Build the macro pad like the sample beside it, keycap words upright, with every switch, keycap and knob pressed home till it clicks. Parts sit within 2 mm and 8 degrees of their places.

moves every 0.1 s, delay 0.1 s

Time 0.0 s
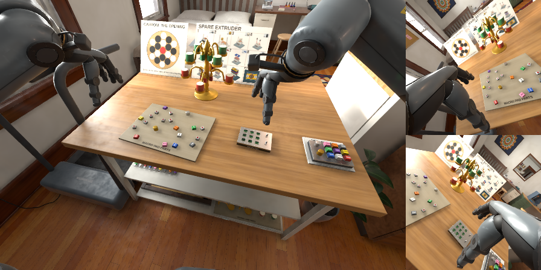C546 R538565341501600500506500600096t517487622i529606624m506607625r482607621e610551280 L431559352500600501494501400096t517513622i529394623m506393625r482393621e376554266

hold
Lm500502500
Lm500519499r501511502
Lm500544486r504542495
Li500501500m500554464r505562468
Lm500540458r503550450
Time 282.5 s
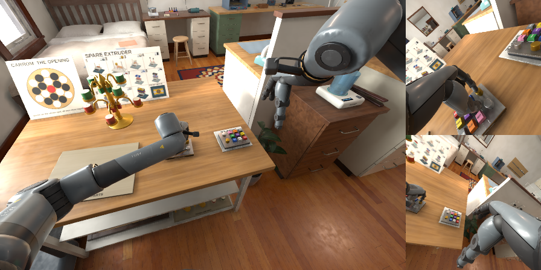C546 R544564337501600500506500600096t517487622i529606623m506607625r482607621e615551275 L477636374503600503494503400012t517474624i525436624m506456575r487460567e407594287

hold
Li501495502
hold
Li501494502
hold
L500516497i501493502
L500508497e499497502
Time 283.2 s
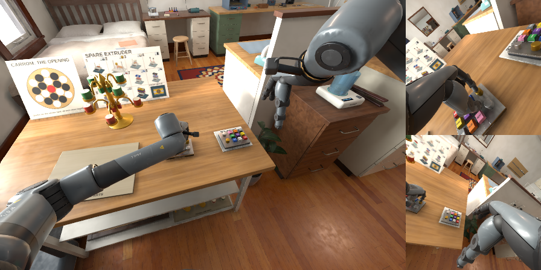C546 R544564337501600500506500600096t517487622i529606623m506607625r482607621e615551275 L477636374503600503494503400012t517474624i525435624m506456575r487460567e407594287

L500499498i501493502
L500493500
L500487500
L497478498500501500500i500503499
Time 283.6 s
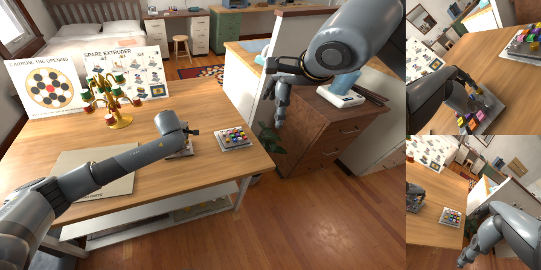C546 R544564336501600500506500600096t517487622i529606623m506607625r482607621e615551273 L477633372502600500494500400015t517474624i526428626m506456575r487460567e406592286

L491473495500502500500i500504499
L480471490500504500500i500504499
L469470486500505500500
L462474482499507501500
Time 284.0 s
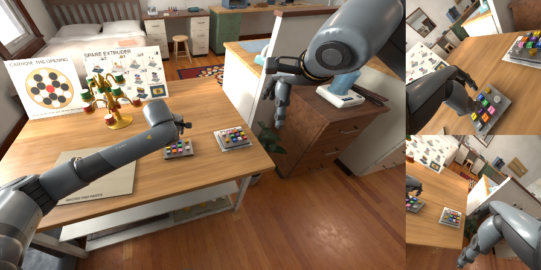C546 R544564336501600500506500600096t517487622i529606623m506607625r482607621e615551273 L468620368502600501489501401013t517474624i525433625m506456575r487460567e397587283

L458479479499508501500e462475473
L456484478500508500500
L455487478500508500500
L455491478499508501500
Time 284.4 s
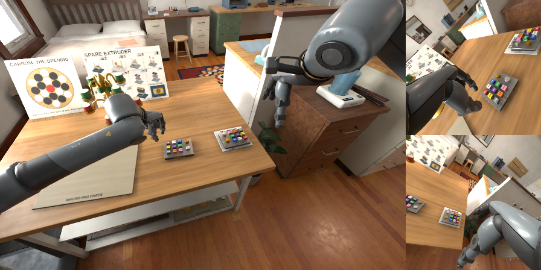C546 R544564337501600500506500600096t517487622i529606623m506607625r482607621e615551274 L450613359501600500477501403013t517474624i525433625m506456575r487460567e382575268

L454494477499508501500
L454498477500508500500
L456501478500508500500
L465507482500507501500
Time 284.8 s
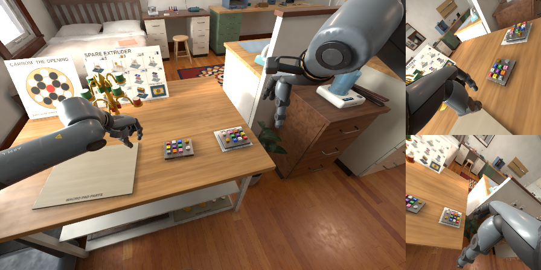C546 R544564337501600500506500600096t517487622i529606624m506607625r482607621e615551274 L430611349501600500465501406013t517474624i525433625m506456575r487460567e372557250

Re500500500 L475512488500505501500e497474482
L487511494
L496507498
L499503500
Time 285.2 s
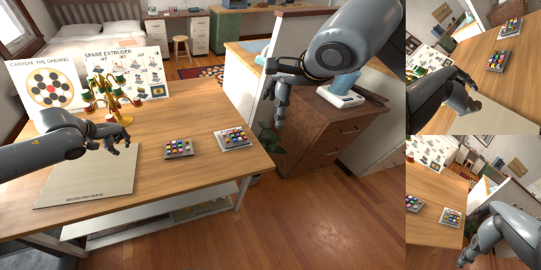C546 R544565337501600500506500600096t517487622i529606623m506607625r482607621e615551274 L423616345500600501461501408013t517474624i525433625m506456575r487460567e371551245

hold
hold
hold
hold
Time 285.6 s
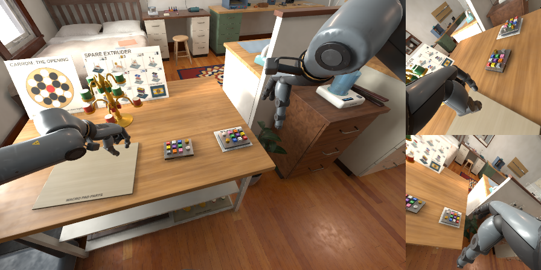C546 R544565337501600500506500600096t517487622i529606623m506607625r482607621e615551274 L423616345500600501461500408013t517474624i525433625m506456575r487460567e371551245

hold
hold
hold
hold
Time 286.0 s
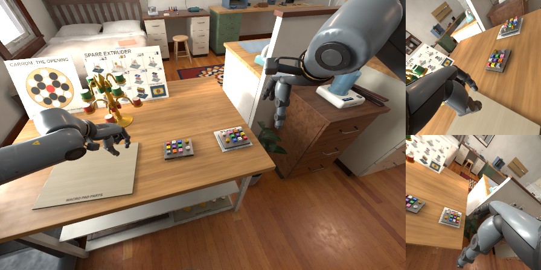C546 R544565337501600500506500600096t517487622i529606623m506607625r482607621e615551274 L423616345500600500461500408013t517474624i525433625m506456575r487460567e371551245

done
